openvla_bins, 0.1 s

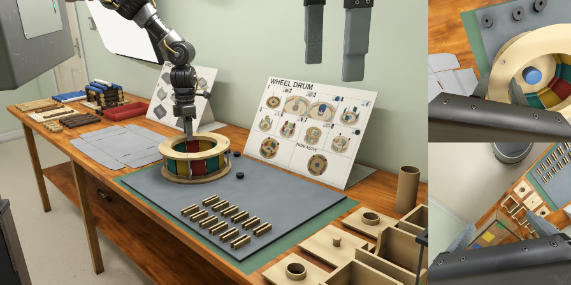R 139 -97 459, 6 93 35, -10 -35 93, 110. L -91 -26 1368, 6 93 35, 26 33 -91, 40. Base. Camera 552, -6 -93 -35

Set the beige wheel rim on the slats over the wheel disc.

128 128 128 128 128 128 255 128 129 129 128 128 128 138 128 128 128
